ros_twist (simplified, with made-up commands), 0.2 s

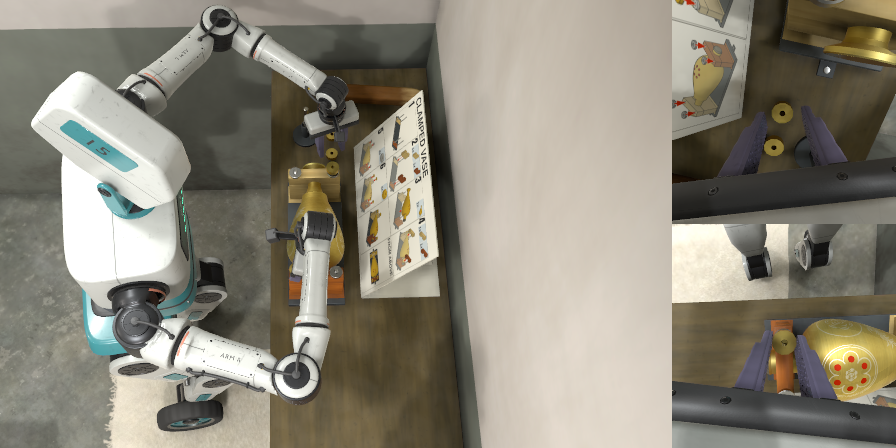R 365 -80 160, -18 7 -98, 33 95 0, 31. L 511 287 47, 0 0 -100, -98 -19 0, 48. Base. Camera 317 -699 1769, 9 41 -91, 98 -18 2

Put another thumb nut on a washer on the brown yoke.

right_twist: {linear: {x: 0.000, y: 0.000, z: 0.000}, angular: {x: 0.00, y: 0.00, z: 0.00}}
right_gripper: {position: 0.041}
left_twist: {linear: {x: 0.000, y: 0.000, z: 0.000}, angular: {x: 0.00, y: 0.00, z: 0.00}}
left_gripper: {position: 0.048}
cmd_vel: {linear: {x: 0.000, y: 0.000}, angular: {z: 0.00}}
